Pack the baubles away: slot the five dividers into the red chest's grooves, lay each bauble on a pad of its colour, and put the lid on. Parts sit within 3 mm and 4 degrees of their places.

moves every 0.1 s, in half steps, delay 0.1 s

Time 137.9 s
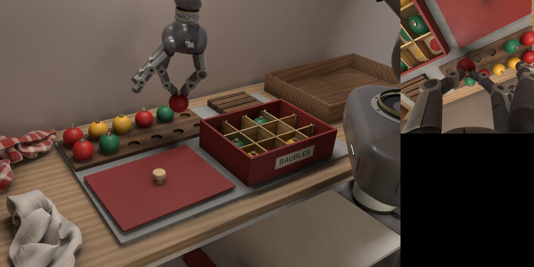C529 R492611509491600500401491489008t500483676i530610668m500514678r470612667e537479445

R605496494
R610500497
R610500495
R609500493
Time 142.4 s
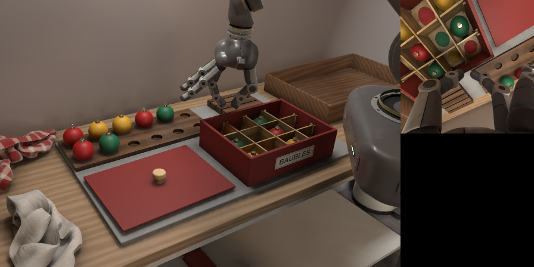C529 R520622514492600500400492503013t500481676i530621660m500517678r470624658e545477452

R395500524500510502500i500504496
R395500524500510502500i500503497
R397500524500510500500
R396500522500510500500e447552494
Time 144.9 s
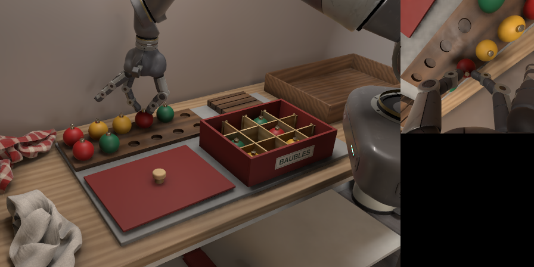C529 R464634526492600501403492523016t500479676i530624657m500518678r470625657e515513455

hold
Rt500504500m500496500
Rt500505500m500495500
Rm500495500
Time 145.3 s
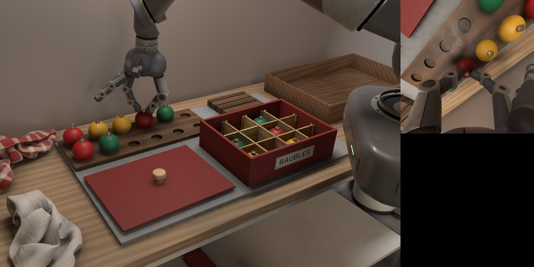C529 R464634526492600502403492523013t500480676i530624657m500517678r470625657e515513455

Rt500501499i500499501m500498499r500499501
Ri500496503r500496503
Ri500495505r500495504
Rt500502500i500495505m500497499r500495504
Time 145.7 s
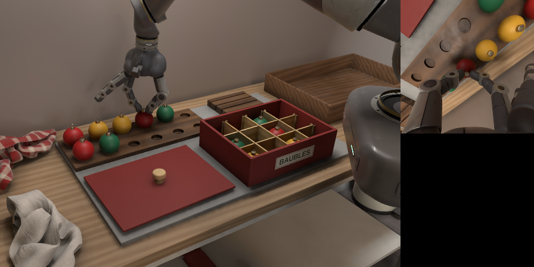C529 R464634526492600502403492523010t500482675i530622659m500515678r470622659e515513455

Ri500496503r500496503
Ri500499501
Rt500503499m500496499r500497502
R500500500i500503498m500495499r500496503
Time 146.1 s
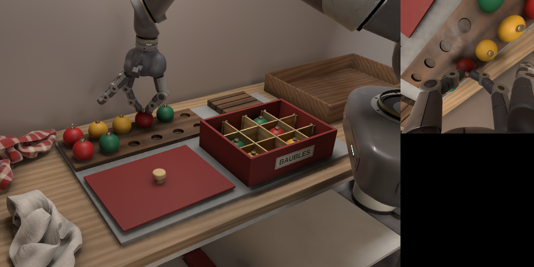C529 R464634526492600502403492523009t500482676i530616664m500515678r470618662e515513455

R500498500i500500499r500495504
Ri500498501r500495504
Ri500497502r500496503
R500498500t500503499i500493505r500497502
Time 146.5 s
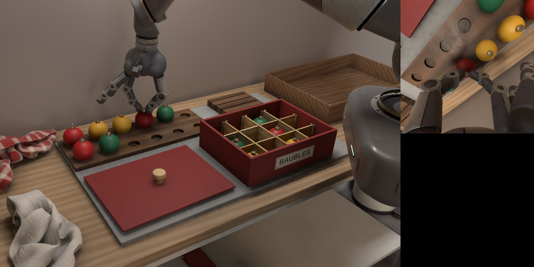C529 R464634526492600501403492523008t500483676i530617663m500514678r470613666e515513455

R500496500
R500494500
hold
R500498500
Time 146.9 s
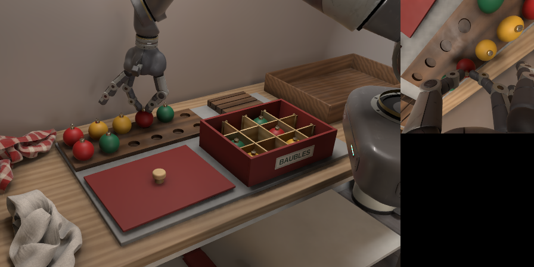C529 R464633526492600501403492523008t500483676i530610668m500514678r470611668e515513454

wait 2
R504486499
R509468496
R519444492
R530428487
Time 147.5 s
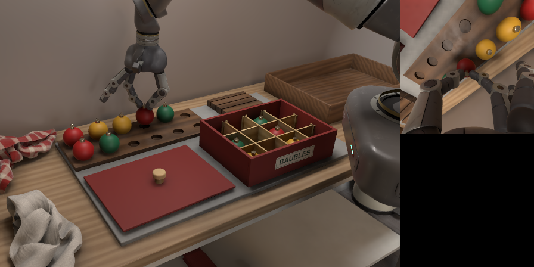C529 R465630526492600502403492523008t500483676i530610668m500514678r470611668e516510454

R543422480500500502500
R557430472
R570450467
R582472463e539438466
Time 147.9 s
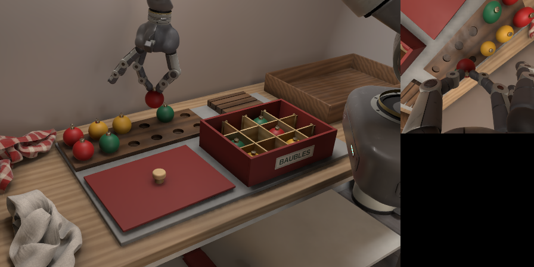C529 R474614522491600502403490523008t500483676i530610668m500514678r470611668e524494448

R591488459500500500500e544442469
R598498455e550444476
R599500457e551450480
R591500459498500500500e549456483
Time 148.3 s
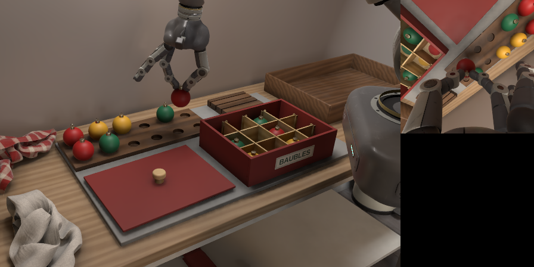C529 R494610513490599503403489523008t500483676i530610668m500514678r470611668e535480441

R580502463
R569506470
R554514475
R541522480
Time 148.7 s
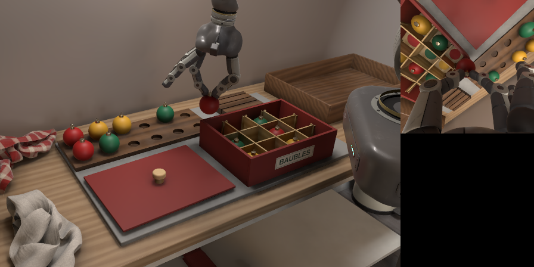C529 R512611504489599503403489523008t500483676i530610668m500514678r470611668e545471438

R526520488
R515514494
R507506496m500495498r500499501
R502502498
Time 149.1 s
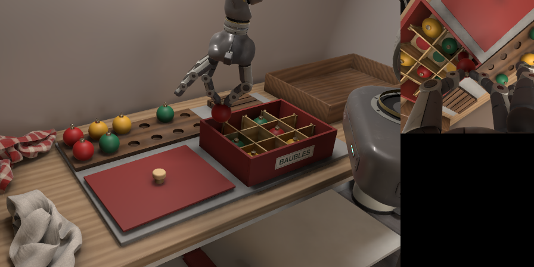C529 R519615501489599502403489523008t500483676i530610668m500514678r470611668e547471439

hold
R500500500
R500502500
R500516500
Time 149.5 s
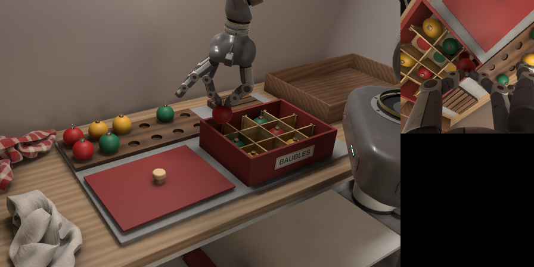C529 R519615501490599502403489523008t500483676i530610668m500514678r470610668e547471439

R498532500
R500552500
R500564500
R502560500
